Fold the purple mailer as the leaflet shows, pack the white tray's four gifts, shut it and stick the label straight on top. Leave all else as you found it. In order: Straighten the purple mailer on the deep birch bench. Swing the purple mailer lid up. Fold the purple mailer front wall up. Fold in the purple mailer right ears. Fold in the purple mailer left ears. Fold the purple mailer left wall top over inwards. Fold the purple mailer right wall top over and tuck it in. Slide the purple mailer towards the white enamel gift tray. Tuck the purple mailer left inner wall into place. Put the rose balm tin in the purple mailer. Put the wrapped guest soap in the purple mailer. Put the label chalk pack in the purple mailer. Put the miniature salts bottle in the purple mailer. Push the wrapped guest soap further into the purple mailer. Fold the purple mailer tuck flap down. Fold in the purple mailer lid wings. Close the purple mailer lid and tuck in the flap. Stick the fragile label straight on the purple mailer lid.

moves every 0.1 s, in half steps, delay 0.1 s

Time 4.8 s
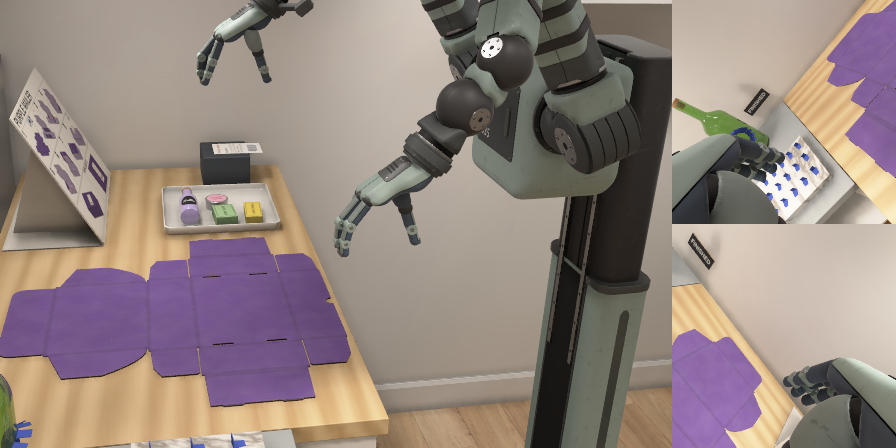C522 R467576592499600500403499477081t513490603i518589604m503590605r489590602e538520650 L521607503500600500597500523080t513510603i518411604m503410605r489410602e568517555

B503530489
B502522492
B501514495
hold
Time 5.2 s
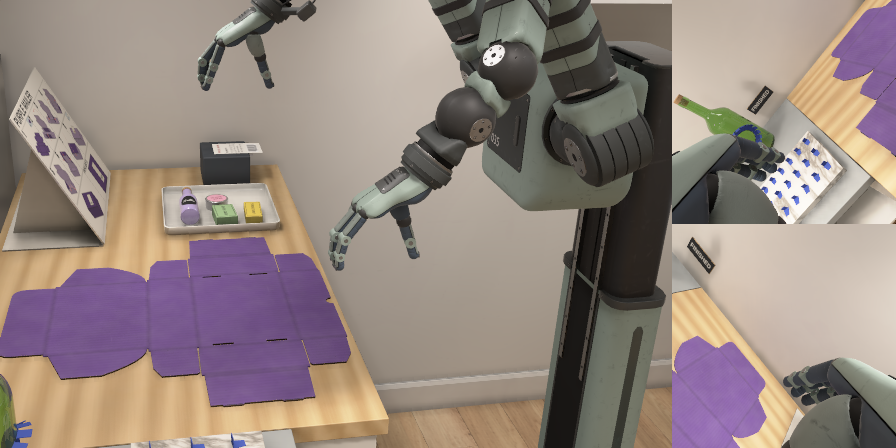C522 R468576586499600500402499479081t513490603i518589604m503590605r489590602e541520642 L519607495500600500598500521080t513510603i518411604m503410605r489410602e568517546

hold
hold
Rt517509501i501507497m500512497r499513494 B500501500
Rt517516502i502506498m500514496r498513494
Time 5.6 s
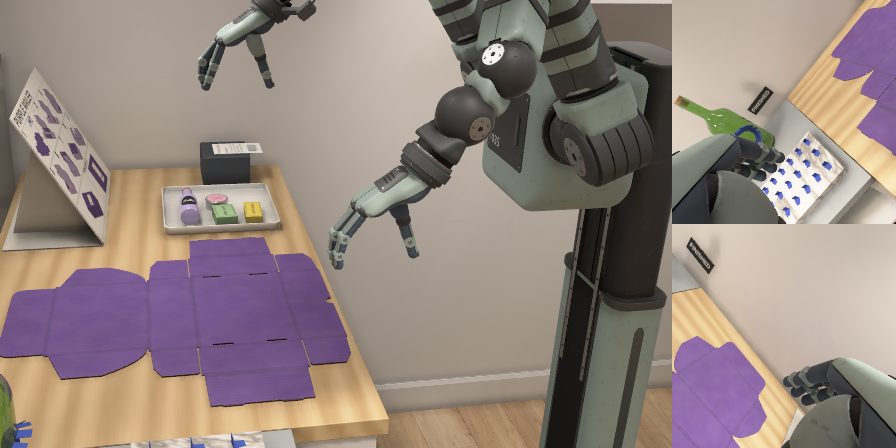C522 R468576587499600499402499479081t516491604i518590604m503592605r489593601e541520642 L519606497500600499598501521080t513510603i518411604m503410605r489410602e568517546

Rt515529502i502506497m500514495r497513494
Rt509533499i502506497m500514494r498513492
Rt506535494i501506497m500513493r498512492
Rt504533489i501508495m501512492r499512491
